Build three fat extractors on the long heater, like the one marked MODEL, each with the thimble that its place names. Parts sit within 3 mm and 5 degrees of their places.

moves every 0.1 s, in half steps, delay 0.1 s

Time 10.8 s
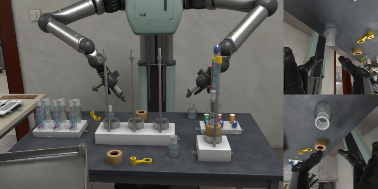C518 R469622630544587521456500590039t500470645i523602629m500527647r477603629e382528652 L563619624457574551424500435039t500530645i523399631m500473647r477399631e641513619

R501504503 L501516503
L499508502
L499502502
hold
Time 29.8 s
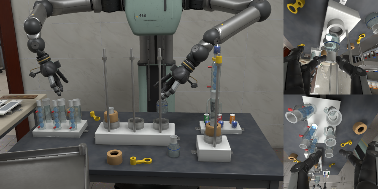C518 R400604604534594503493499600045t500467645i523599632m500531646r477600631e373511671 L521601569434575491515501401020t500521644i523423645m500483646r477411640e631517610

R501514503 L497522493
R503506502 L502518501
R503502502500498500500 L502510501
L502504501
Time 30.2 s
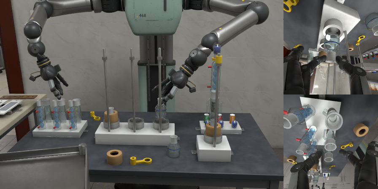C518 R399608604534594503493499600045t500467645i523599632m500531646r477600631e373512670 L520606567434575490516501401020t500521644i523423645m500483646r477411640e628520608

L502502504
hold
hold
L502498501
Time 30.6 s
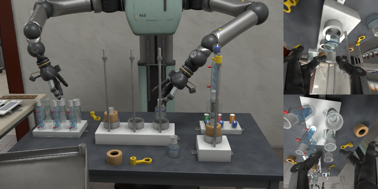C518 R399608604534594503492499600045t500467645i523599632m500531646r477600631e373512670 L520606567434575490516501401020t500521644i523423645m500483646r477411640e628520608

hold
hold
R503496502 L504498501
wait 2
R503500502 L502500501
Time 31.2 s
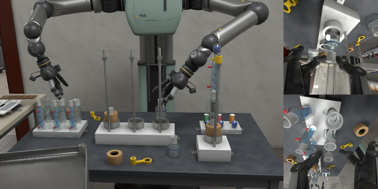C518 R400608604534594503492499600045t500467645i523599632m500531646r477600631e373512670 L520606567434575490516501401020t500521644i523423645m500483646r477411640e628520608

R503512502 L500508500
R503526502t500502500i500503497m500499500r500502498e503504488 L500516500
R501532503t500505500m500495500e503506485 L503518499
R502532501t500509500m500492500e505510486 L503520499
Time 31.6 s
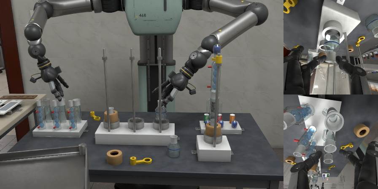C518 R400611604534594504492499600045t500468645i523599632m500531646r477600632e373512669 L520608566435575490516501401020t500521644i523423645m500483646r477411640e627521607

R502522504t500511500i500504496m500490500r500503497e503510492 L502528501
R502510504t500507498i500503497m500490497r500502498e502504494 L501536503t500491497m500513496
R502502501t500516494i500501499m500476491r500499500 L503530502t500497499m500504499
Rt500525489i500498502m500463481r500497502 L502512501t500501500m500499500
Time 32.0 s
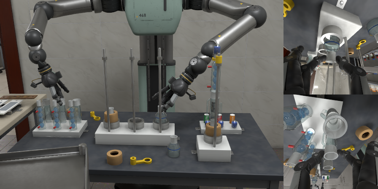C518 R400616604534594503492499600030t500475645i523598633m500523646r477599632e374514668 L520615566435575490516501401020t500521644i523423645m500482646r477411640e626525607

Rt500527488i500496503m500462480r500496503
Rt500527488i500495504m500462480r500496503 Lt500501500
Ri500495503r500498502 Lt500501500m500500499
Ri500495503r500499501 Lt500503500m500498500
